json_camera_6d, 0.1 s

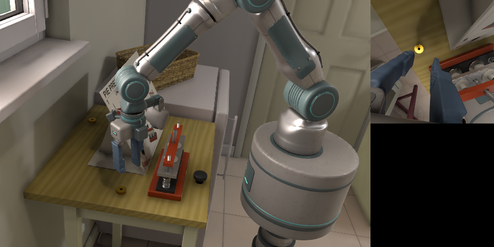R -147 109 1049, -5 84 54, 71 -35 61, 41. Base. Camera 710, 11 -87 -47
{"arm": {"position": [-0.147, 0.109, 1.049], "rotation": [-0.702, -0.411, 0.581, 0.711, -0.348, 0.612], "gripper": 0.041}, "base": [0.000, 0.000, 0.000]}

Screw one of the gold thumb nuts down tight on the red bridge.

{"arm": {"position": [-0.168, 0.142, 1.057], "rotation": [-0.783, -0.375, 0.496, 0.619, -0.390, 0.682], "gripper": 0.041}, "base": [0.000, 0.000, 0.000]}
